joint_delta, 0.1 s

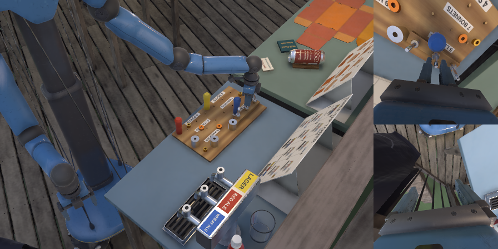R joints -7 9 104 0 -113 7, 478 -165 150, 0 0 -100, 0 100 0, 94. L joints 60 38 49 0 -88 -22, 364 707 99, 0 0 -100, -62 79 0, 22. Torso joints 833. Base. Camera 1244 -154 1341, -56 33 -76, 54 84 -4

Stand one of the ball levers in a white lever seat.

L500502497500500500485 B500500500
